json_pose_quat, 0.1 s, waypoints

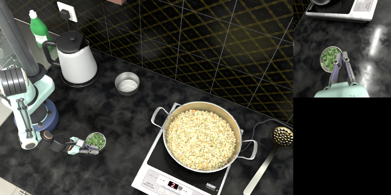R 323 -8 102, 47 47 -74, 63 -77 -9, 3. Camera 736 -258 1144, -30 44 -85, 84 55 -2
{"arm": {"position": [0.323, -0.008, 0.102], "rotation": [0.158, -0.885, -0.298, -0.321], "gripper": 0.003}}

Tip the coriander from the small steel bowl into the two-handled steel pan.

{"arm": {"position": [0.379, 0.027, 0.173], "rotation": [0.174, -0.869, -0.342, -0.312], "gripper": 0.000}}
